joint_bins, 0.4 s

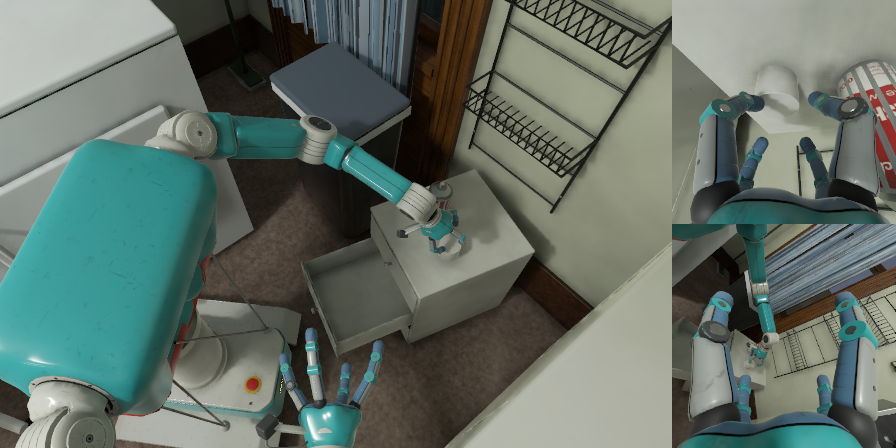R joints 50 40 -1 114 121 -71 36, 436 -118 703, -13 99 -7, 94 14 29, 126, tips 0 -73 123, 72 0 123, 0 72 123, -72 0 123. L joints 57 44 -43 76 35 -67 10, 667 335 314, 48 14 -87, -79 51 -35, 65, tips 0 43 123, 36 0 122, 0 -36 122, -36 0 122. Torso joints 140. Camera 500 -302 1369, -11 52 -85, 99 13 -5

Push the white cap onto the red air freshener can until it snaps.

128 128 128 128 128 128 128 255 128 128 128 128 128 128 128 128 128 128 128 128 129 124 127 123 126 130 128 174 128 129 128 131 128 128 128 125 128 125 128 128 128
